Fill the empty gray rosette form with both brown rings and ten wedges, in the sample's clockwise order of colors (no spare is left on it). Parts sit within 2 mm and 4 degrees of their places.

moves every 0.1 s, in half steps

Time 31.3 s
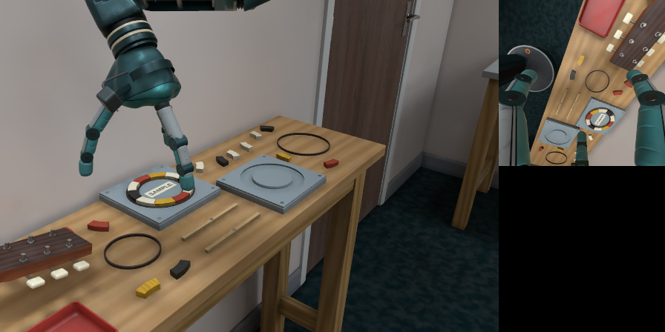C526 R464573406500600500426500567148t500416653i573542653m427542653e516505423

hold
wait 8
R498500501
R485508502499506507500t500506500i495497500m505497500
R474520508501514513500t500512500i490494500m510494500
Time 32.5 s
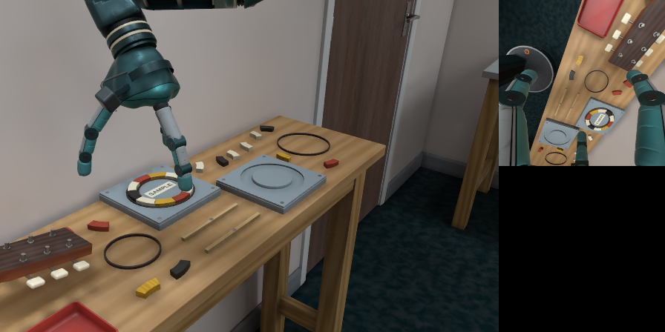C526 R463574407498600500427499568148t500417653i572541653m428541653e516504423

R476548530500530516500i490494500m510494500
R486572552499542514500t500509500i491495500m509495500
R518586565498544505500t500506500i491495500m509495500
R553586569498542497500t500505500i491495500m509495500
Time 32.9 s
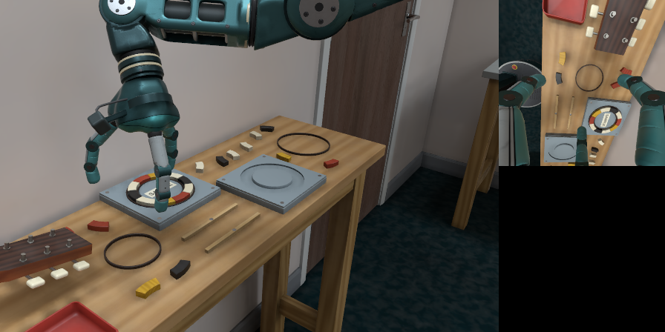C526 R461587416490599502448493585121t500430653i559534653m441534653e523524429

R581582567498540492500t500505500i491495500m509495500
R595572559497536490500t500507500i491495500m509495500
R603560548497534490500t500508500i490494500m509495500
R599548538498534492500t500508500i490494500m510494500
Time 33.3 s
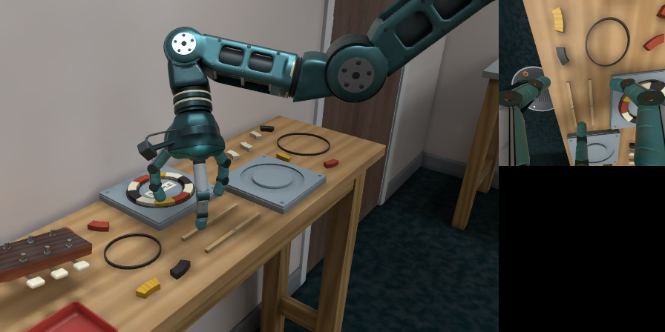C526 R480603428497600501473498596099t500438653i548528653m451528653e542548436

R579534527499528494500t500508500i490494500m510494500
R550520515498518497500t500508500i490494495m510494496
R523510508499510498500t500508500i490494490m510494490
Rt500508500i490494486m510494487
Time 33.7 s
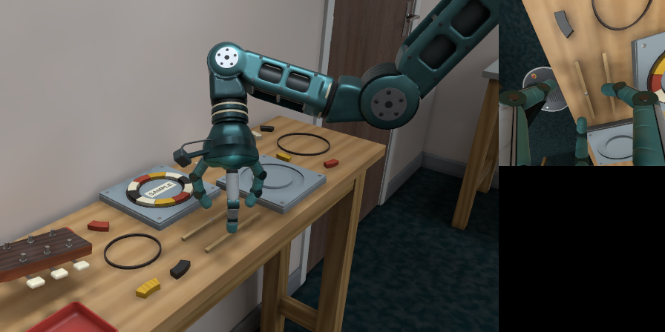C526 R493608432500600500488500599072t500448653i535520648m464521649e555557437

R499500498t500511495i490494488m510494488
Rt500512491i491495493m510494492
Rt500512488i491495497m509495496
Rt500512488i495497499m507496499 B504500503
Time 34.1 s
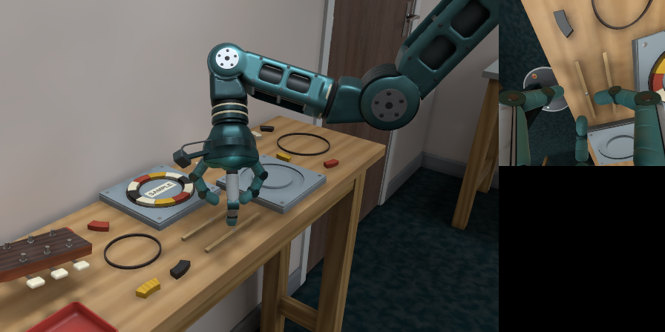C526 R492608432500600500488500599045t500462645i524514637m476514637e555557437

Rt500510492i495497500 B516500512
Rt500508496m502499500 B531501524
Rt500506499i498499500 B545501535
Rt500505500 B553502541
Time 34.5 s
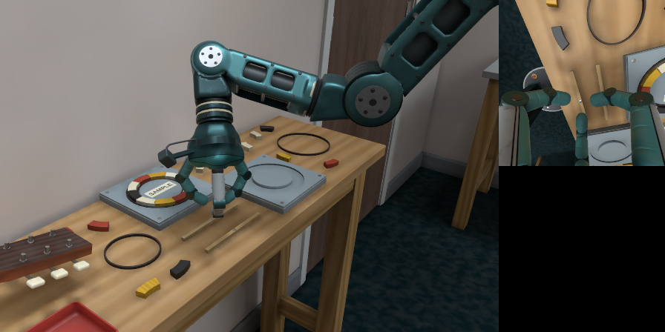C526 R484608432500600500482500598031t500474637i519511637m480511637e545557441

Rt500499501m501499499 B555502542
Rt500503500m501500500 B551502539
B540501530
Rt500503499 B525501520
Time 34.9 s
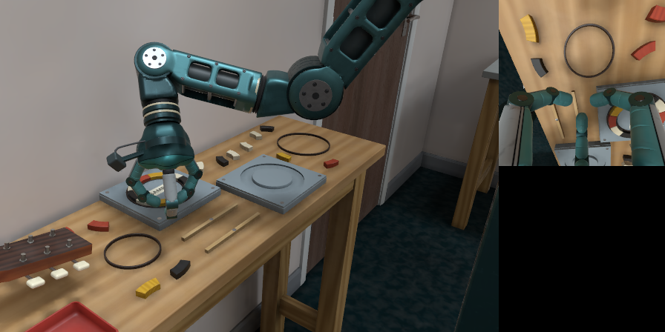C526 R464609431501600500471500596028t500477637i519511637m481511637e526557446

B510500507
R508496497
hold
hold
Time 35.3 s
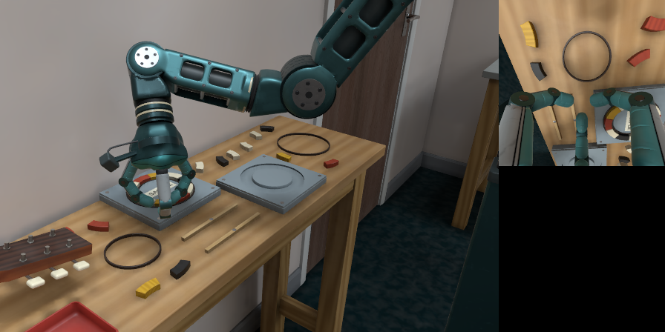C526 R463608430500600500470500595028t500478636i519511637m481511637e523557447

hold
hold
hold
hold
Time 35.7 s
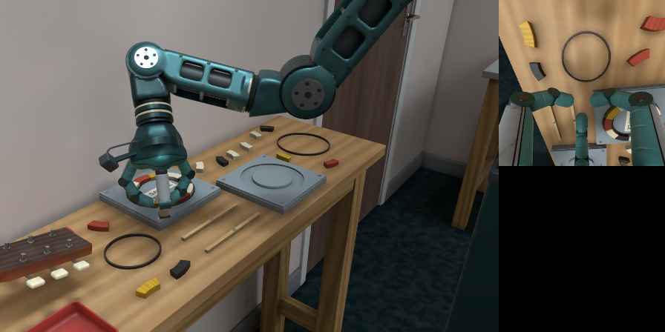C526 R463608431500600500470500595028t500478636i519511637m481511637e523557447

R499500498
R491504499
R482514496
R479528494
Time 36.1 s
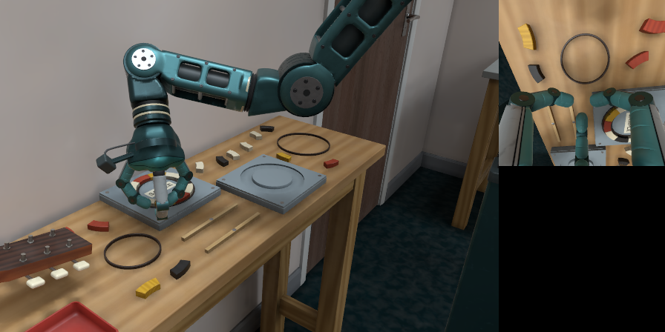C526 R461610430500600500470500595028t500478636i519511637m481511637e521556446

R484544495
R489552497
R495544497
R498528501
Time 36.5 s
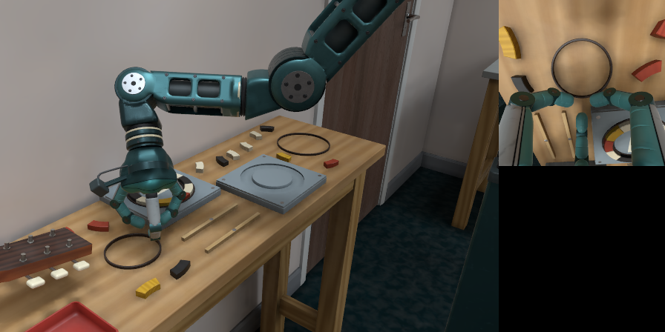C526 R458619429501600500470500595028t500478636i519511637m481511637e518553446

R498518501
R500512500
R500506500
hold
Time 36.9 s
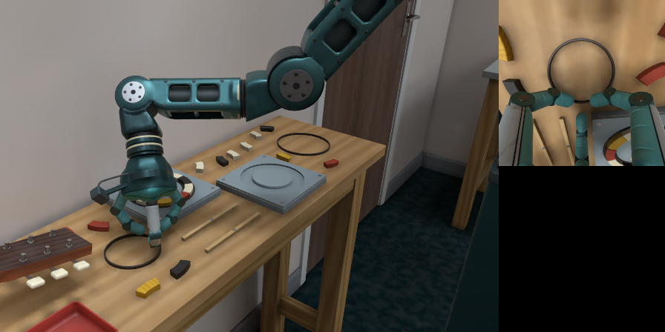C526 R458622429500600500470500595028t500478636i519511637m481511637e518553446

R500500500
hold
hold
R503504501500498500500t500504500i495497500m505497500
R503510501
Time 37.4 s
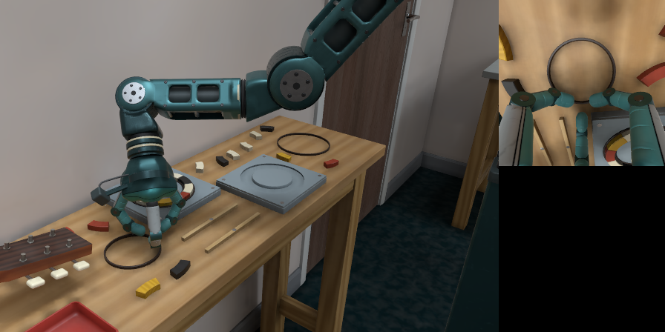C526 R459623429500600500469500595024t500480636i517510637m483510637e518553446

R503518501t500504500
R500520500t500504500i495497499m505497499
R500512500t500504500i495497500m505497500
Rt500504500
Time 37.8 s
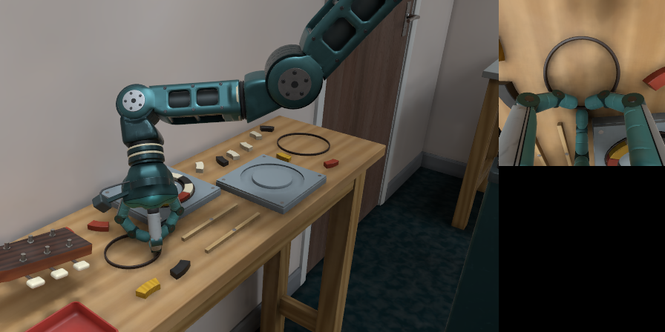C526 R458626429500600500469500595011t500485636i512507636m489507636e517552446

Rt500504500i496498500m504498500
Rt500504500i496497500m502499500
Rt500504500i495497500m500500499
Rt500505500
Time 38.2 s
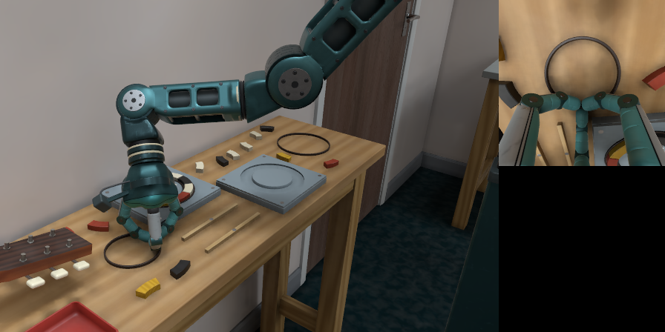C526 R458626429500600500469500595004t500489636i507504637m489506637e517553446

Rt500505500i496498500
Rt500505500i497498500
Rt500500499i499499499
Rt500502498i496498497m504498498
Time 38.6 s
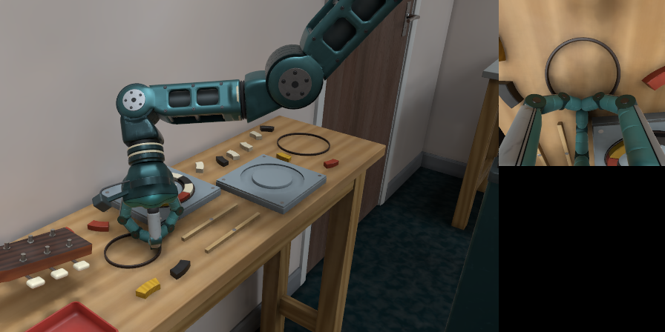C526 R458625429500600500469500595003t500491637i506504637m489507636e517553446

Rt500503496i495497495m505497497
R500496500t500504497i495497496
R500486500
R500474500
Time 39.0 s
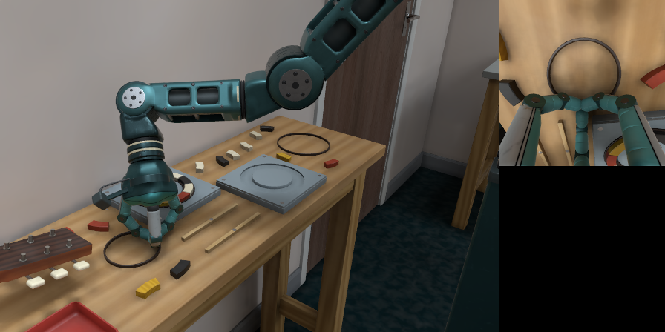C526 R458624429500600500469500595002t500491636i506504637m489506636e518553446

R503464501m505497497
R508450506500504500500i494497496
R518442517500514500500
R544458538500532500500
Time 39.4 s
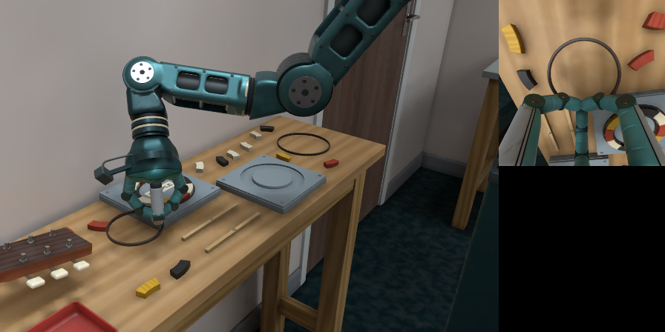C526 R461613432500600500476500597002t500491636i506503637m489506636e522556447

R574480557500548500500
R596494573500562500500
R608498582500570500500
R611500585500572500500
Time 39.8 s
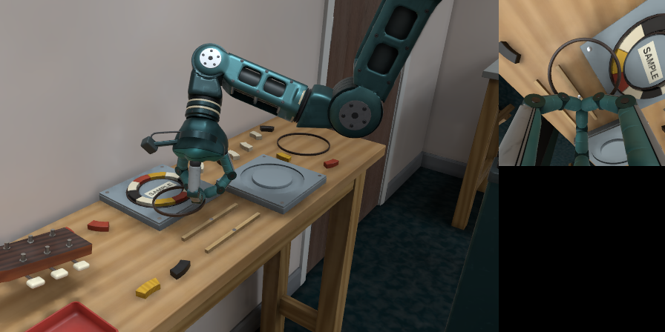C526 R482612448499600500522501598002t500491636i506503637m489506636e546566451

R611502585499572498500
R611502585501574497500
R610502588502574499500
R609502586502572499500
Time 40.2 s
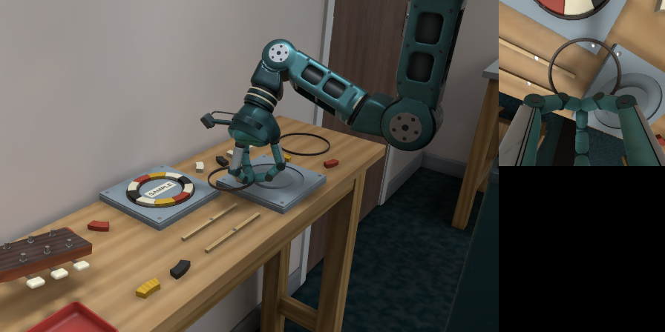C526 R505612466499600499568501573002t500491636i506503637m489506636e569570446

R605506581501570497500
R586514566501558497500
R563520549503542497500
R535520528503524497500
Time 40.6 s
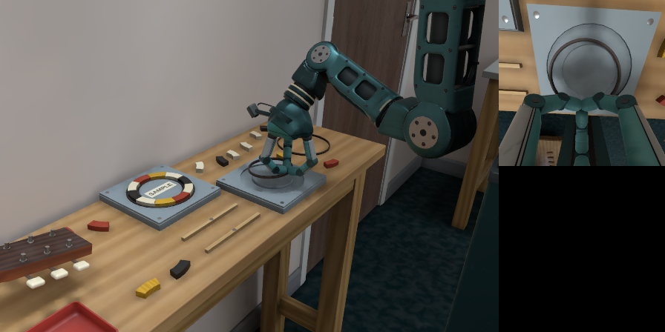C526 R522614478500600499590501543002t500491636i506504637m489506636e577568435

R515518512
R504516505502502499500
R501512502
hold
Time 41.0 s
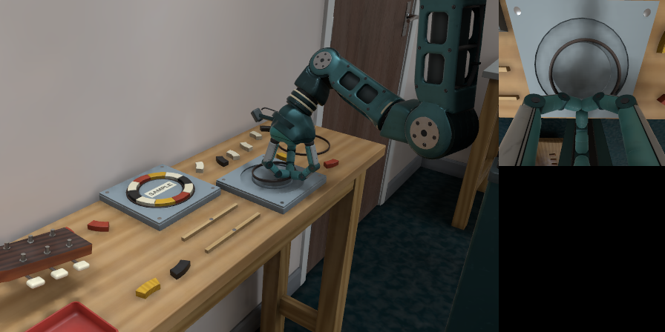C526 R522617479500600500591500541002t500491636i506504637m489506636e577568434

R500502500
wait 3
R497500497
R496500495
R498502494
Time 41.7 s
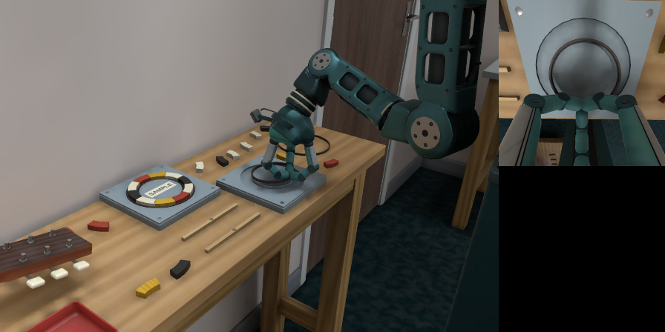C526 R522617479500600500591500541002t500491636i506503637m489506636e578568434

hold
R500506500
R501510502
R502514499
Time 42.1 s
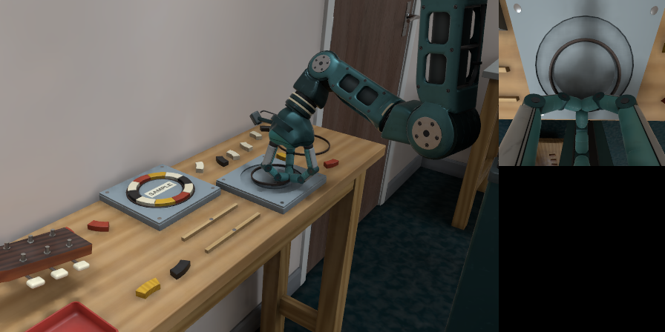C526 R522619478500600500591500541002t500491636i506504637m489506636e578568434

R503512497
R501510497
hold
R500502500
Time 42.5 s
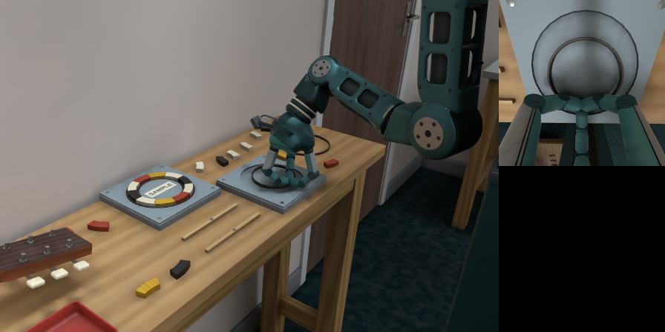C526 R522621478500600500591500541002t500491636i506504637m489506636e578568433

hold
hold
R500498500
R499492503
R499488503
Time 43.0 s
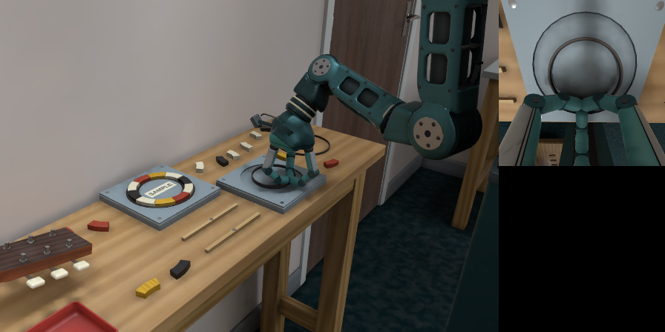C526 R522620478500600500591500541002t500491636i506504637m489506636e578568433

R499486503
R498488501
R498490501
hold
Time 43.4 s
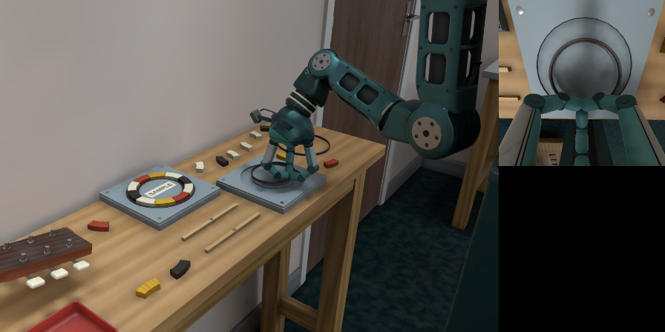C526 R522617478500600500591500541002t500491636i506504637m489506636e578568434

hold
hold
R498504501
R497508503
R499510503
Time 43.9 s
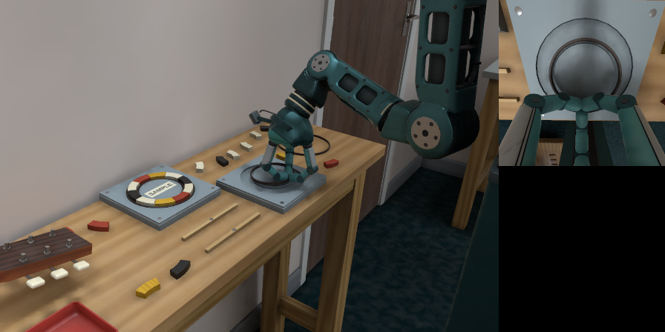C526 R521618479500600500591500541002t500491636i506504637m489506636e578568434

R500510500
R501510497
R503508497
R504506499
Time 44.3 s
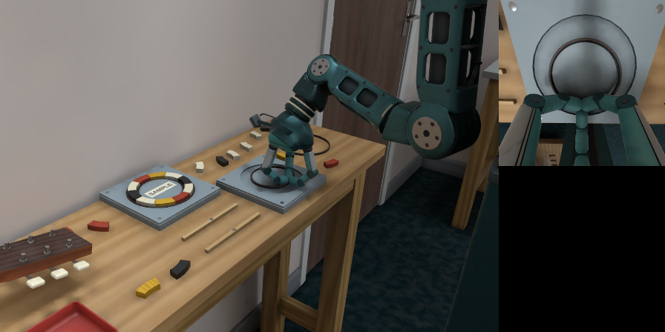C526 R522620479500600500591500541002t500492636i506503637m489506636e578568434

R502506499
hold
Ri495497496m504498497
Rm505497497
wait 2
Rt500502498i496498496m504498497
Rt500495499i503502498m499501499
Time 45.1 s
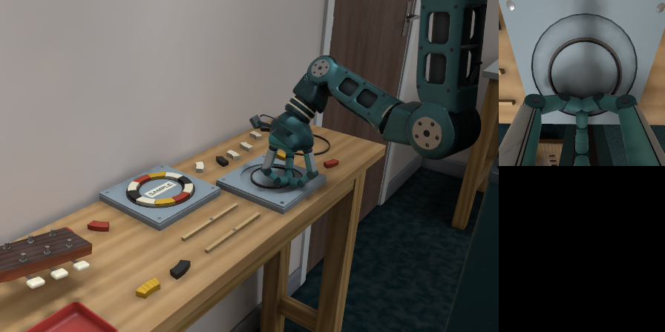C526 R522621479500600500591500541002t500492636i506504637m489506636e578568433

Rt500488501i511506499m493504500
Rt500486503i513507501m491505501
R500492500t500490501i511507501
R499484503t500493501
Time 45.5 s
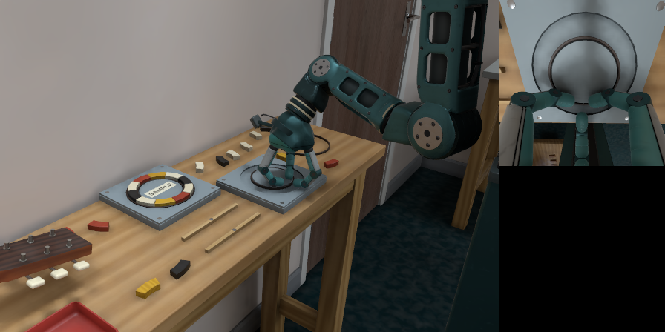C526 R522620478500600500591500541026t500478637i518510636m482511636e578568433

R499476509t500498499i502501500
R498472520
R501478546t500501500
R500488576
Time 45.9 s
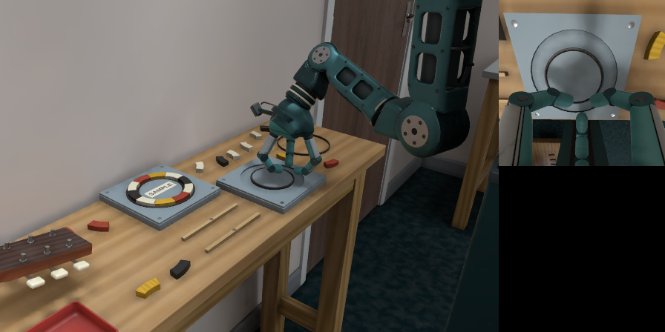C526 R522615485500600500591500541028t500477636i519511636m481511637e575569437

R501496603
R500498620
R500500626
R500500626
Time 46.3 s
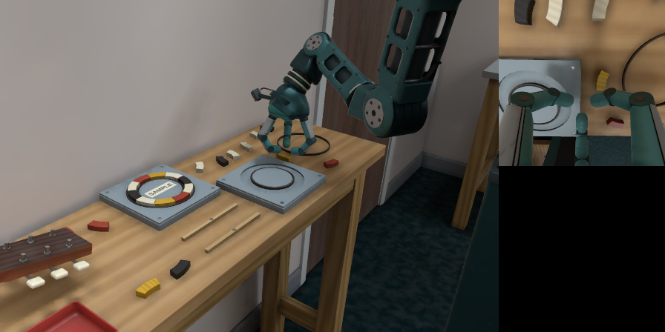C526 R522615511500600499591501541028t500478637i519511636m481511637e564569455

R503502621
R502506613502502499500
R501518590
R500528561
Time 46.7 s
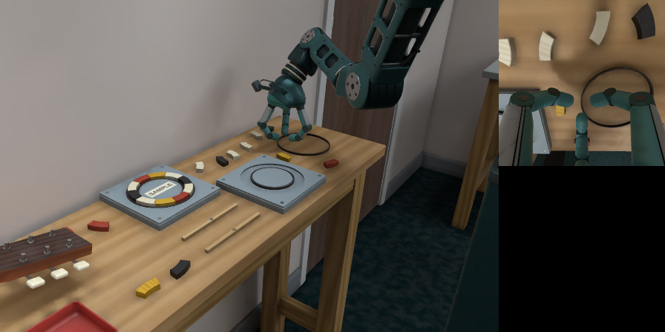C526 R522618533500600499592500540028t500478637i519511636m481511637e559564476

R500528532
R501520510
R500514500
R499512498
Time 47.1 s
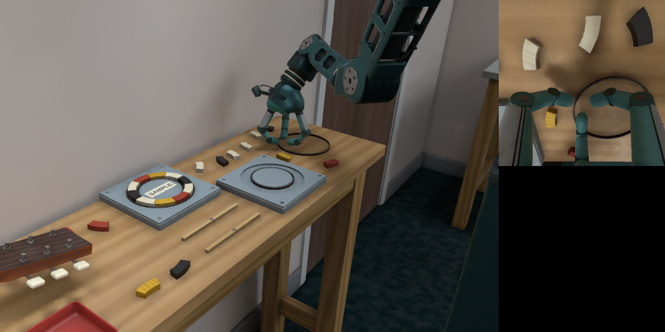C526 R523622535500600500592500540028t500478637i519511636m481511637e558562479

hold
hold
hold
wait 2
R499504498t500505500i496498500m504497500
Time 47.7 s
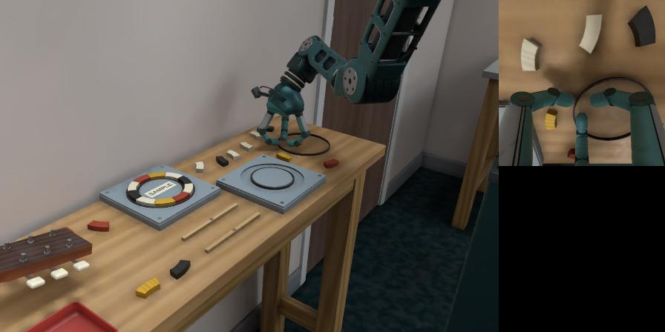C526 R522622535500600500592500540028t500478637i519511636m481511637e558562479

R497510499
R497516499t500505500i496498500m504497500
R498518501t500504500i496498500m505497500
R500512500t500504500i496498500
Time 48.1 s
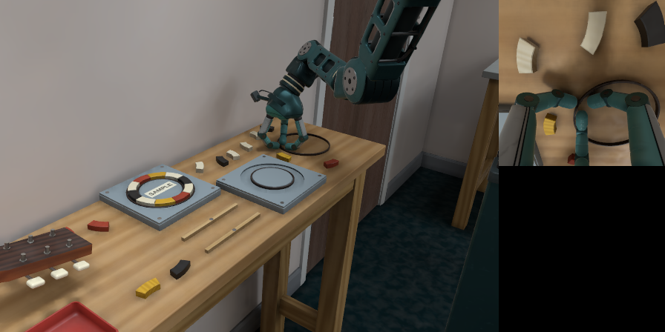C526 R522625535500600500592500540017t500483637i515509636m485509637e558562479

Rt500504500i496498500m505497500
Rt500504500i496498500m504497500
Rt500504500i496498500m504497500
R500502500t500504500i496498500m504497500
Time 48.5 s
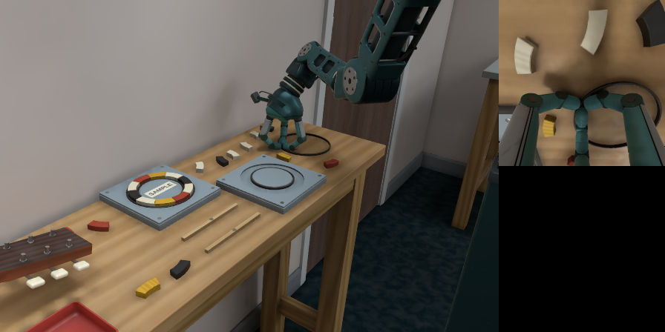C526 R522626535500600500592500540007t500488637i511506636m490506637e558562479

Rt500499500i496498500m504497500
Ri496497500m505497500
R500504500500498500500i495497500
Rt500502499i499499499m501499499
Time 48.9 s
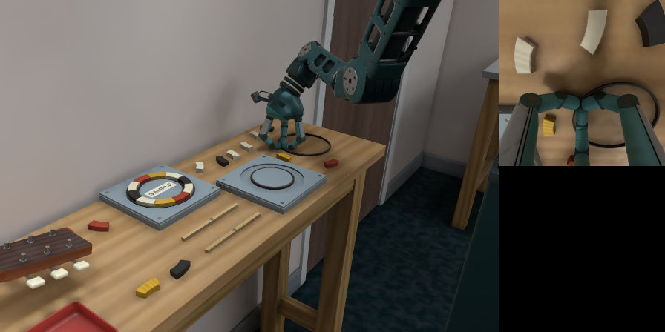C526 R522625535500600500591500541003t500487637i508504637m493504637e558562479

Rt500505498i496498496m504498496
hold
R500502500
R500494500t500504498
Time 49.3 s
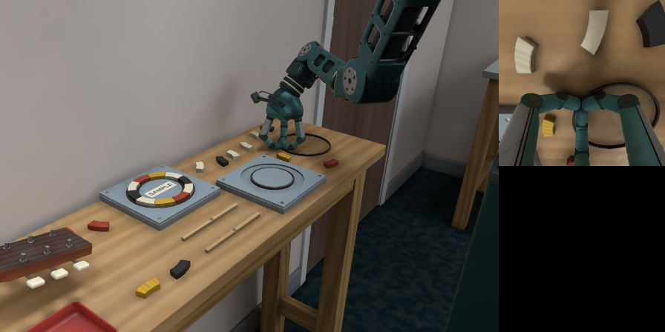C526 R522626535500600500591500541002t500488636i508504636m493504637e558562479

R499486498
R499478498
R499472498500502500500i495497497m505497497
R497458497500504500500t500504497i495497496m505497496
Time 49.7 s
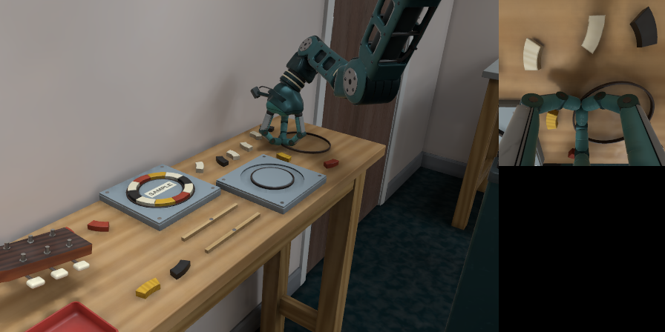C526 R522621535500600500591500541002t500489637i508504637m493504637e558562479

R494446489500506500500
R483452470500516500500
R471470446498530501500
R458488419497544499500
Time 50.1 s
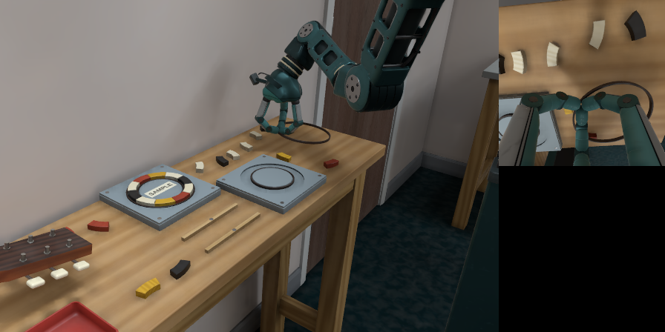C526 R519612529500600500596500529002t500489637i508504637m493504637e559565472

R448496401499554498500
R443502393500558500500
R443506393501560502500
R448510401501556502500
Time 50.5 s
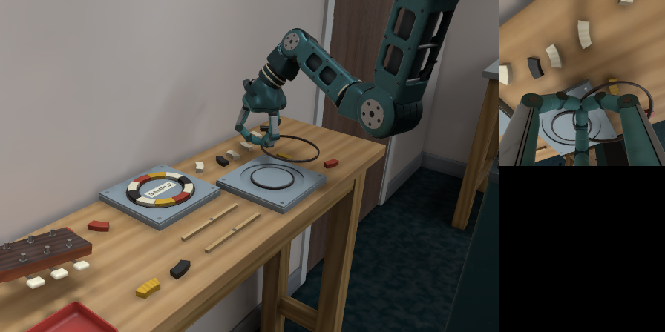C526 R507612507501600500599499488002t500489637i508504637m493504637e563569453

R454514412501550502500
R466514436499536503500
R478510459498524501500
R490510482498512501500
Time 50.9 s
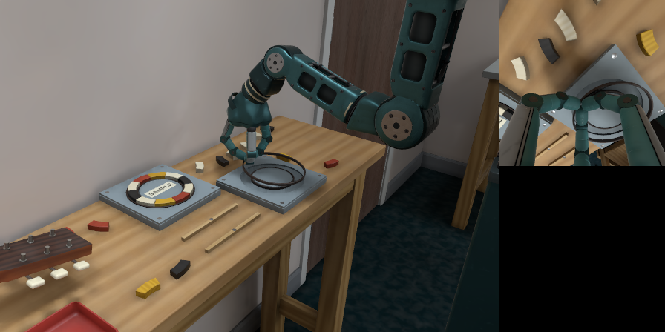C526 R499615493500600500592500461002t500489637i508504637m493504637e568570447

R498510494
R502508499
hold
hold
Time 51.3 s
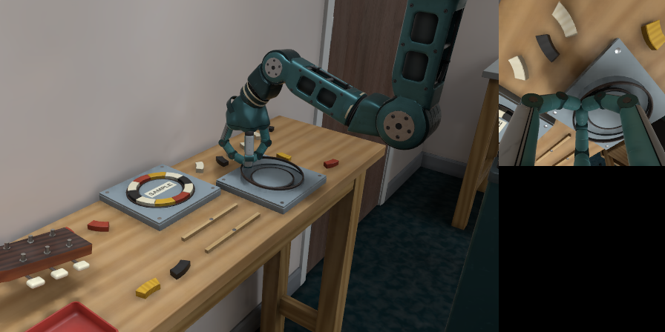C526 R499616492500600500591500459002t500489637i508504637m493504637e568570446

hold
hold
R499502504
R500504506
R499508504
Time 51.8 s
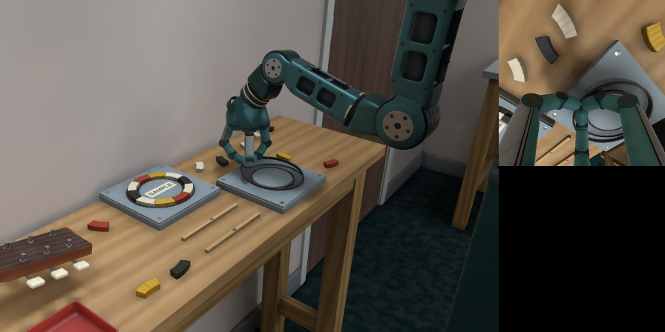C526 R499617493500600500591500459002t500489637i508504637m493504637e568570447

R501510502
R502514499
R503516497
R503514497
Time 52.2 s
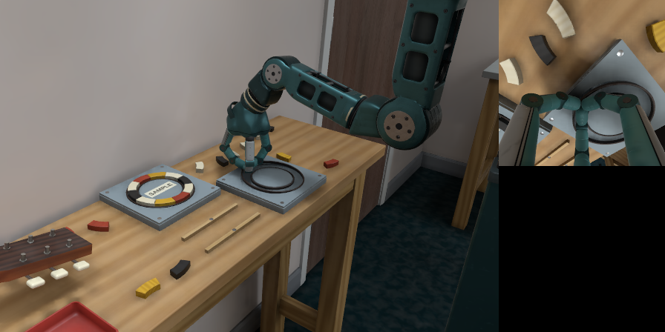C526 R500620492500600500591500459002t500489637i508504637m493504637e568570446

R502510499
hold
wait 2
Rt500502498i496498497m503498497
Rt500495499i504502499m495503499
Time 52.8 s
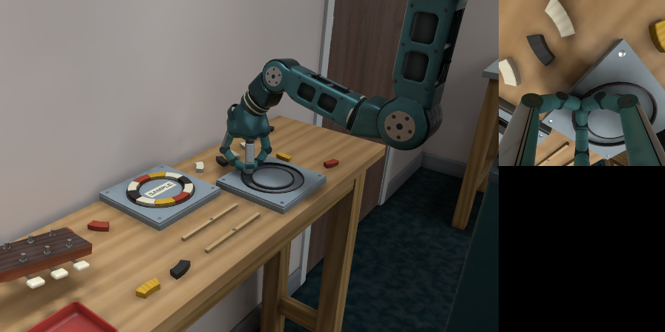C526 R500621492500600500591500459002t500488636i508504636m493504636e569570446

Rt500487500i513507500m486508500
Rt500485501i516509500m483510500
R498494501
R498486501
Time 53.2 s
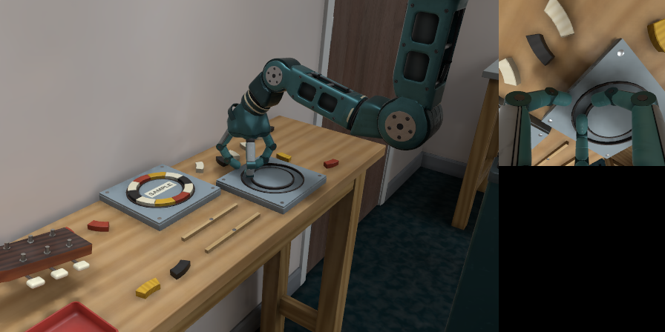C526 R500620492500600500591500459035t500474637i522513636m478513636e569570446

R498476507
R499472515
R498478539
R497486566
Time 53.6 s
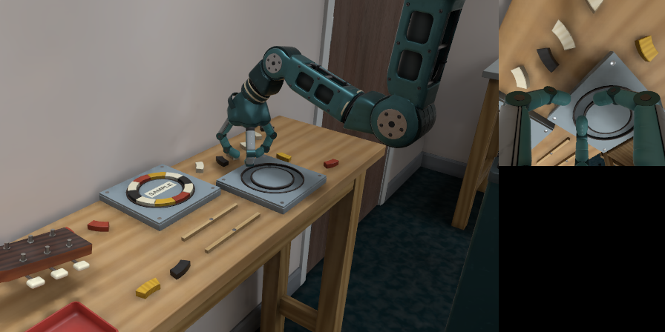C526 R499615498500600500591500459038t500473637i524514636m476514636e566569448

R494494595
R495500611
R495504616
R496508607
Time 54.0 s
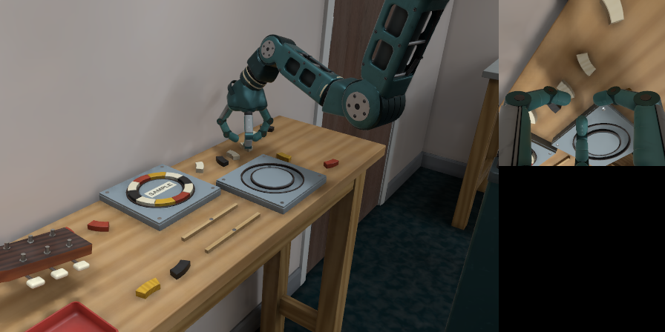C526 R498616521500600499591500459038t500473637i524514636m476514636e556567461

R496516582
R499524553
R498522526
R499516509
